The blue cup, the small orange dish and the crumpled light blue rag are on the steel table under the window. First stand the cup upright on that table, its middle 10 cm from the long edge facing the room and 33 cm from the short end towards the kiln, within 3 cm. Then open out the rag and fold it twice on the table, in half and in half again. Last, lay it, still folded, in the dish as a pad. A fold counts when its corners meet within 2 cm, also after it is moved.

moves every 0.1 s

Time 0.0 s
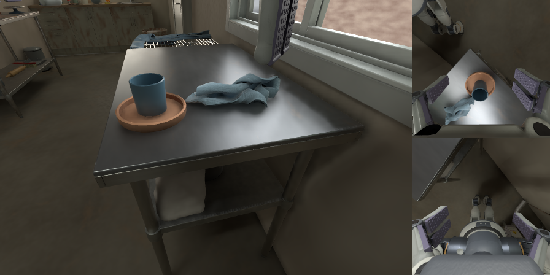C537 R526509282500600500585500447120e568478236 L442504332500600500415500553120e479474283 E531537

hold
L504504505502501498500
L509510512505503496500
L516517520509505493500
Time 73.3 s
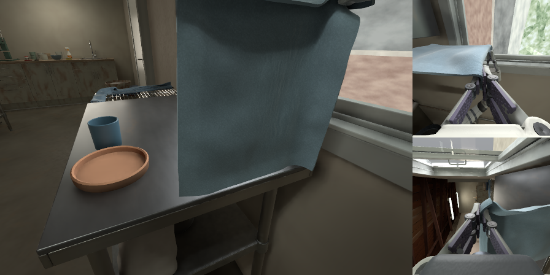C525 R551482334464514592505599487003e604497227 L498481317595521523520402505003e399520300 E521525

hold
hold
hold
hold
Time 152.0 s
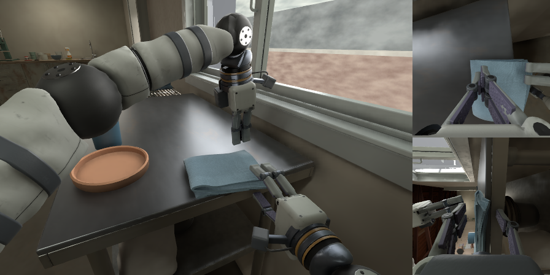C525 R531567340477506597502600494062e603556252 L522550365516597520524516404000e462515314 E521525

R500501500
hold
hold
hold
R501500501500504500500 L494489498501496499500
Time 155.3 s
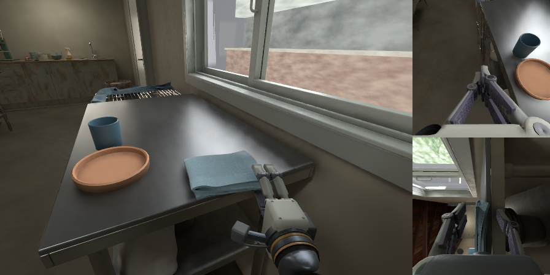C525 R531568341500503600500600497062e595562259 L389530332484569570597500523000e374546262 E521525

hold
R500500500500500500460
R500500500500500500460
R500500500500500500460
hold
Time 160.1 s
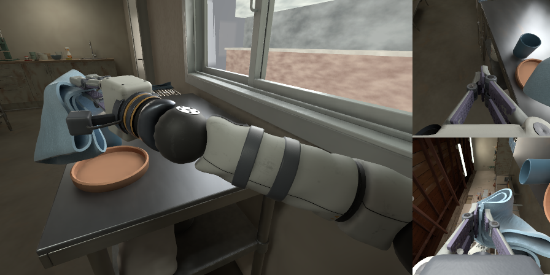C525 R446516344421486560489599509010e552536280 L389530332483569570597500523000e374545262 E521525

R466505494500492501500
R470505494500493501500
R476505496500494500500
R485504498500496500500
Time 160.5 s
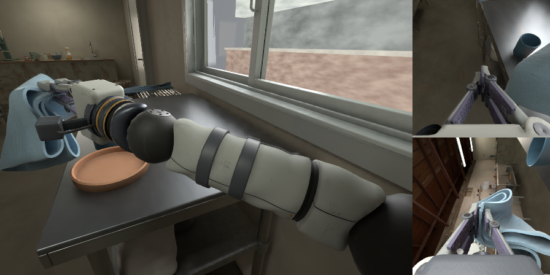C525 R435518343416486552489599507010e542536279 L389530332483569570597500523000e374545262 E521525

hold
hold
hold
hold
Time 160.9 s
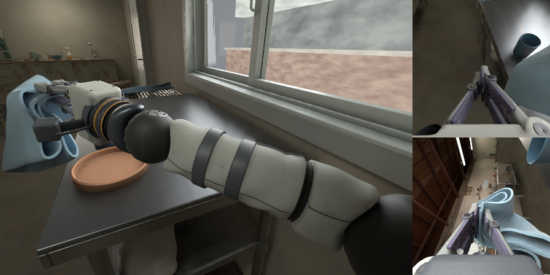C525 R434518342415486552489599507010e541536279 L389530332483569570597500523000e374545262 E521525

R500500500500500501500
hold
hold
hold
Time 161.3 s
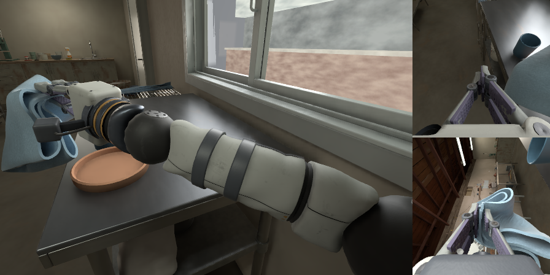C525 R434518342416486552488599507010e541537279 L389530332483569570597500523000e374545262 E521525

hold
hold
hold
hold
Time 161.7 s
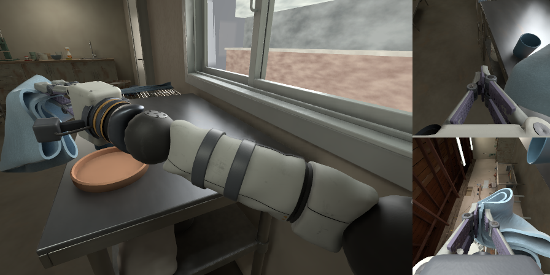C525 R434518342416486552488599507010e541537279 L389530332483569570597500523000e374545262 E521525

hold
hold
hold
hold
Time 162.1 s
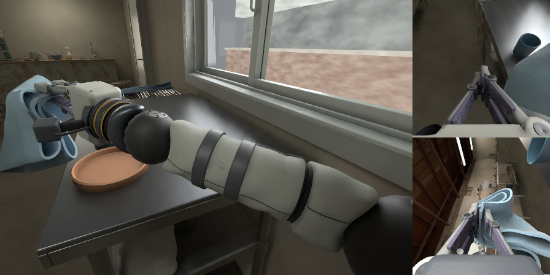C525 R434518342416486552488599507010e541537279 L389530332483569570597500523000e374545262 E521525

hold
hold
R501510498
R502521495
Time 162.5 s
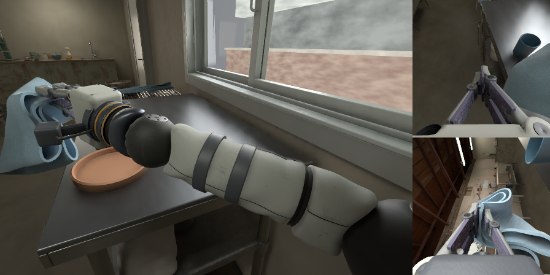C525 R434521342416486552488599507010e541538279 L389530332483569570597500523000e374545262 E521525

R503528494500499500500
R502528494499499500500
R503528494
R504527496
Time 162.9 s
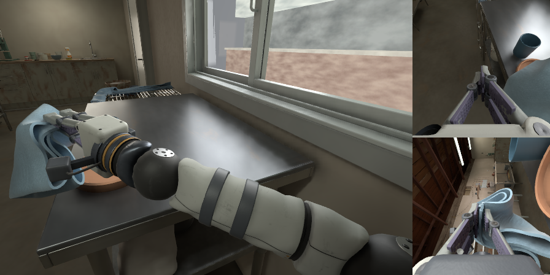C525 R436532339415487552488599506010e543549279 L389530332484569570597500523000e374545262 E521525

R507524501500499499500
R510521506
R512517511499500499500
R513514513
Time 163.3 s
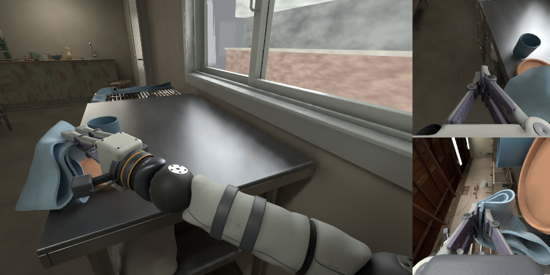C525 R440540342415488551490599506010e546555278 L389530332483569570597500523000e374545262 E521525

R514510515
R515508516
R515505517500501500500
R514503518
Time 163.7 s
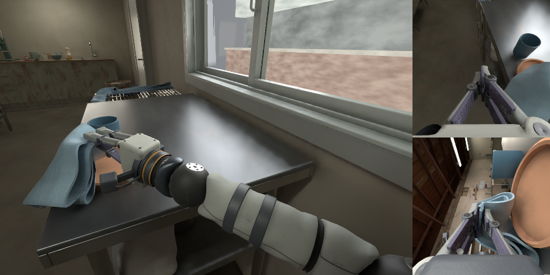C525 R446543349415489552490599506010e548555278 L389530332483569570597500523000e374545262 E521525

R514502517
R513503515499501500500
R508502510
R503500504
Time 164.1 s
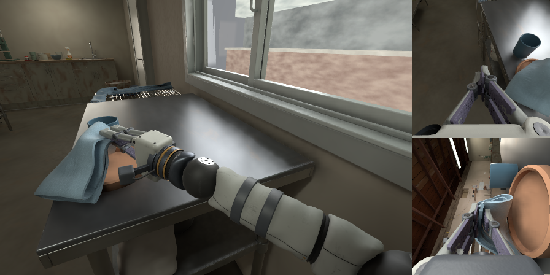C525 R450544354416490552491599505010e549554278 L389530332483569570597500523000e374545262 E521525

hold
hold
hold
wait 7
R498498504502500502500
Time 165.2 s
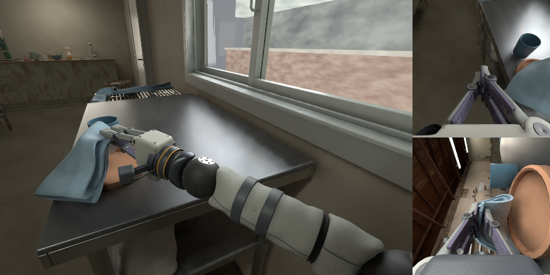C525 R450544354416489553491599505010e549554278 L389530332483569570597500523000e374545262 E521525

R497496509502501503500
R496497511502503503500
R496499511502504502500
R497500511502504502500
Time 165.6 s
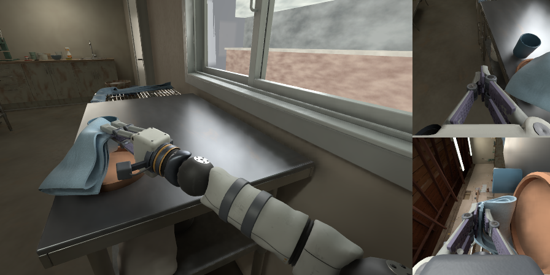C525 R449543358418485555488599508010e543556278 L389530332483569570597500523000e374545262 E521525

R498501511501504502500
R499501507
hold
L500500500
hold
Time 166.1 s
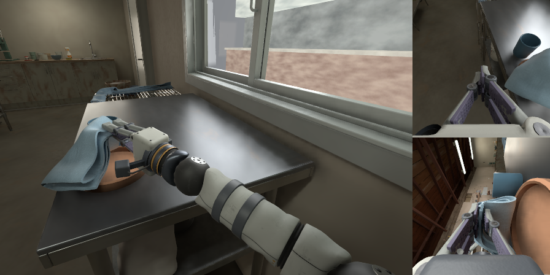C525 R448544361420484557487599509010e539557277 L389530332483569570597500523000e374545262 E521525

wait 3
R500500500
R504502502500501500500
R510504506499502498500
R515507508497503496500
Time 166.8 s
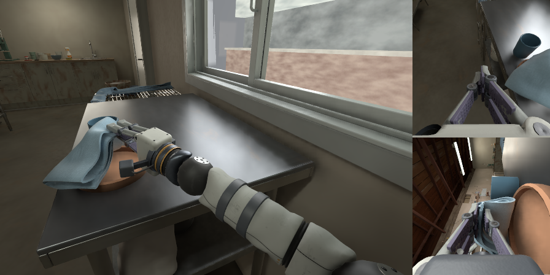C525 R451545362420487559489599508010e541557277 L389530332483569570597500523000e374545262 E521525

R516509508496502495500
R516512507495502493500
R515514506494502492500
R514514504493501491500
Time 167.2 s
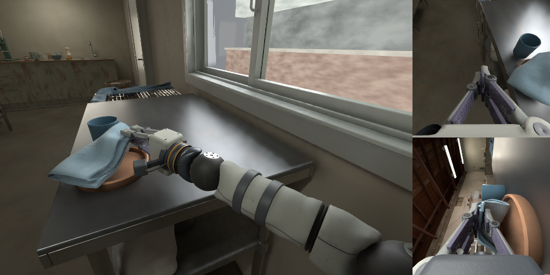C525 R457550365422498562499600501010e547551279 L389530332483569570597500523000e374545262 E521525

R514515504493501491500
R512515503493500490500
R511515503492500490500
R509514502492500490500
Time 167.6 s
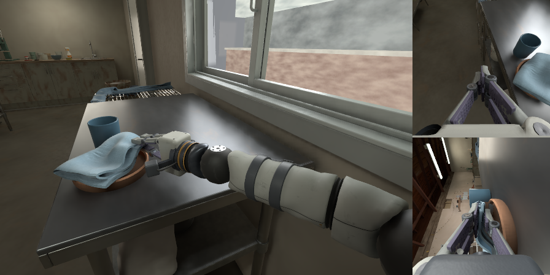C525 R462556366422514562511599491010e551541280 L389530332483569570597500523000e374545262 E521525

R508512501493500490500
R506509501495500493500
R503504501497501496500
hold
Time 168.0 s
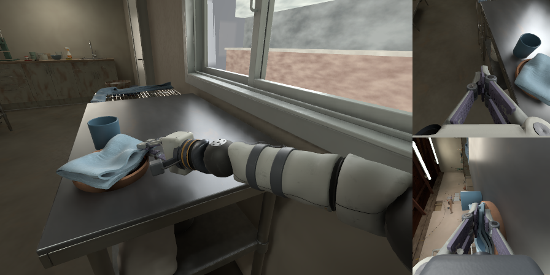C525 R464559366424524561518597485010e549533279 L389530332483569570597500523000e374545262 E521525

hold
hold
R500497500
R500494500
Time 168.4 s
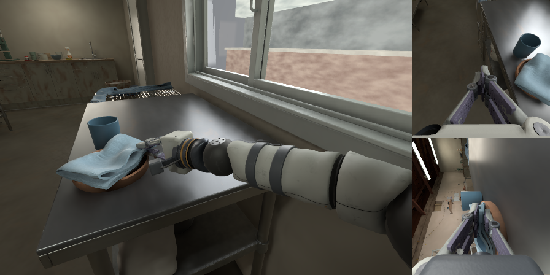C525 R464558366424524561519597485010e549532279 L389530332483569570597500523000e374545262 E521525

R501493500
R500494499500499500500
R500495500
hold
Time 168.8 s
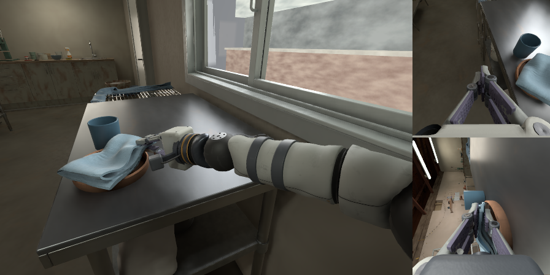C525 R464556366424524560519597486010e549530279 L389530332483569570597500523000e374545262 E521525

hold
R500501500499500499500
hold
hold
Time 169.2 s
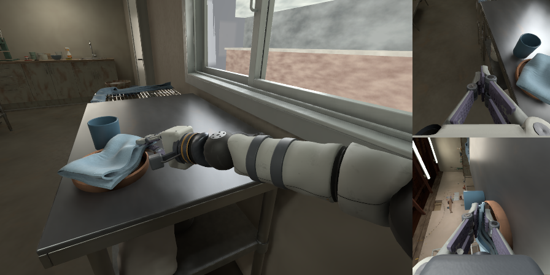C525 R464556366424524560519597485010e549530279 L389530332483569570597500523000e374545262 E521525

hold
R501500500500500500527
R501500500500501500500
hold
hold
